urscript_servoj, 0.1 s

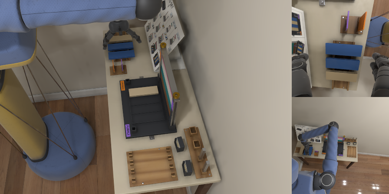R joints 90 8 -115 109 -67 -11 15, 583 104 966, 5 -1 -100, -100 8 -5, 152, tips 0 -105 169, 15 103 171, -15 103 171. Torso joints 909. Base. Camera 455 -1074 2066, 13 57 -81, 97 -22 0
servoj([1.5708, 0.1328, -2.0034, 1.9092, -1.1777, -0.1939, 0.2646])
rq_move(0)
set_thumb([0.000, -0.105, 0.169])
set_index([0.015, 0.103, 0.171])
set_middle([-0.015, 0.103, 0.171])
set_torso([0.909])
set_base([0.000, 0.000, 0.0000])

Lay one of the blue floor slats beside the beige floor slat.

servoj([1.5319, 0.0548, -1.9998, 1.8106, -1.1633, -0.1632, 0.2505])
set_thumb([0.000, -0.104, 0.169])
set_torso([0.907])
set_base([0.000, 0.000, -0.0004])
